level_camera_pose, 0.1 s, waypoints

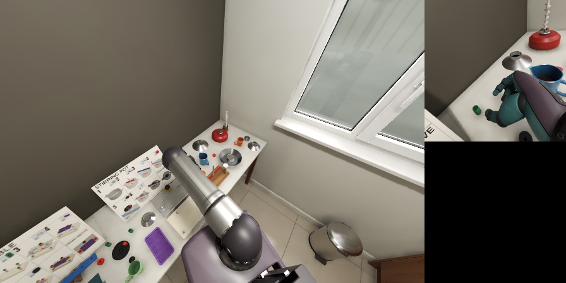R -222 892 665, -71 65 27, 35 0 94, 19, tips 15 23 125, 15 70 126, 6 43 74, -10 40 66, -22 39 60. Base. Camera 990, 0 71 71, 100 0 0
R444723416429565527535500594019t500500500i500500500m500500500r500500500l500500500 B500500500

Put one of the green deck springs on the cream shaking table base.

R441728418427564523531501595019r501499500
